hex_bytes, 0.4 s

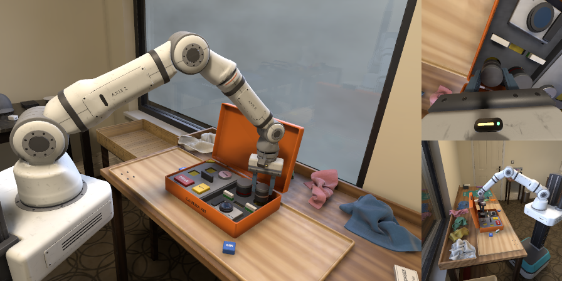R 209 556 891, 0 100 0, -96 0 28, 47. Camera 645, 2 39 92, 100 -5 0

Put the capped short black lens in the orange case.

7F98008348008007F2A8F
